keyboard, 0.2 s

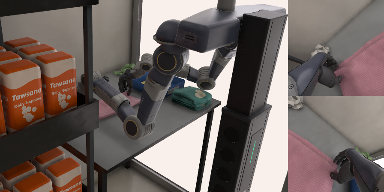R -57 738 1559, -5 100 5, -72 -7 69, 30, tips 15 24 124, 21 69 125, 4 69 125, -12 70 121, -28 71 110. L -267 738 1347, -5 100 5, 70 7 -71, 30, tips 15 -24 125, 21 -69 126, 4 -69 126, -13 -70 122, -28 -72 109. Base. Camera 1560, 2 44 90, 100 -6 0

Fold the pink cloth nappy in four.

R> a8 w9 l1 z8 thumb 0 -3 0 index 0 3 0 middle 0 3 0 ring 0 2 0 little 0 2 0 L> a9 w9 l1 z7 thumb 0 2 0 index 0 -3 0 middle 0 -2 0 ring 0 -2 0 little 0 -4 0
